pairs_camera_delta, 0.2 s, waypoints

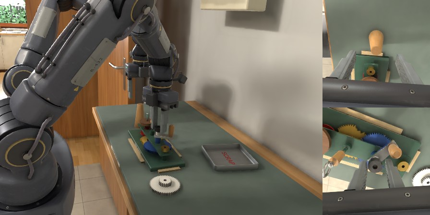R -8 59 876, -4 95 32, 70 26 -67, 31. L -80 -49 1079, -4 95 32, 94 -7 34, 70. Base. Camera 1330, 5 -95 -32

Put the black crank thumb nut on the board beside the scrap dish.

R: position x=-1 y=+0 z=+0 rotation rx=-1.5 ry=+29.0 rz=+9.9 | L: position x=+0 y=+0 z=+0 rotation rx=+0.0 ry=-0.9 rz=-0.3 | base forward=+1 left=+1 turn_left=+0.0
